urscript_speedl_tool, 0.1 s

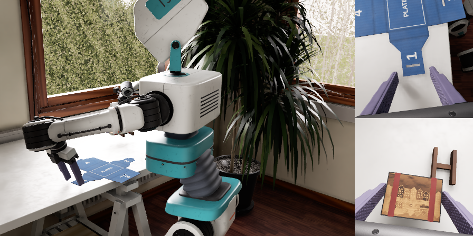R -297 624 1951, -23 90 36, 84 0 54, 120. L -397 671 1415, 22 93 31, 82 0 -57, 68. Base. Camera 695, 1 28 96, 100 -2 0

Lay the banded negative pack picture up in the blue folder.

speedl(in_tool([-0.165, -0.121, -0.067, 0.10, -0.01, -0.21]), a=5) # right
rq_move(36) # right
speedl(in_tool([0.000, 0.000, 0.000, 0.00, 0.00, 0.00]), a=5) # left
rq_move(120) # left
set_base([0.000, 0.000, 0.00])
